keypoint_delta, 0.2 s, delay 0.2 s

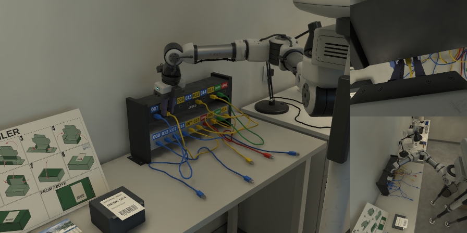R -46 501 1286, -14 98 15, 74 0 67, 24. Camera 1457, -1 38 93, 100 3 0

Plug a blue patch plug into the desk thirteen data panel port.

R510479486500499502501499501
